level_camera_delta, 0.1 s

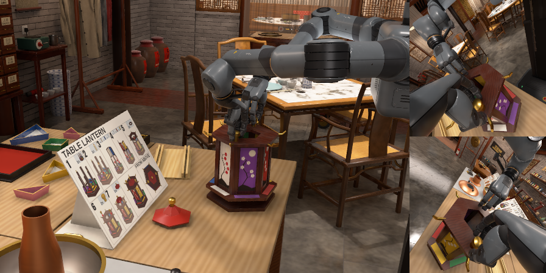R 182 454 1479, -1 100 1, -58 0 -82, 29, tips 16 23 124, 26 69 125, 6 69 125, -13 41 60. L 108 458 1323, 0 100 -1, -49 -1 -87, 30, tips 17 -23 123, 26 -70 125, 6 -70 124, -13 -40 64. Base. Camera 712, 1 33 94, 100 -3 0

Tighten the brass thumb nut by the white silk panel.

R499500501500465499499t500501500i500500500m500500500r500498505 L501501500501463500499t500499500m500500500r500500501 B500500500
